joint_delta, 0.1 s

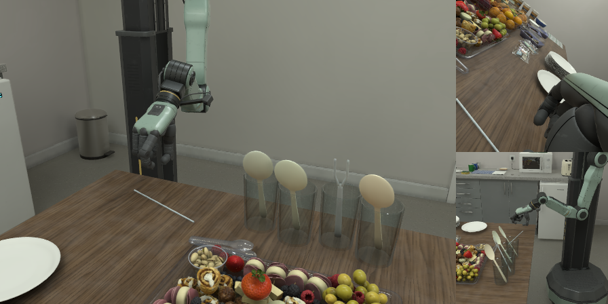R joints 80 7 114 -15 -76 18, 141 -555 94, -2 -17 -98, -18 -97 17, 23, tips 22 27 129, 22 86 131, 8 52 89, -13 48 79. Torso joints 593. Camera 527 -1406 490, -21 91 -36, 97 23 1

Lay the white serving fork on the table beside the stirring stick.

R465522503506510433499t500500500i500500500m500500500r500500500
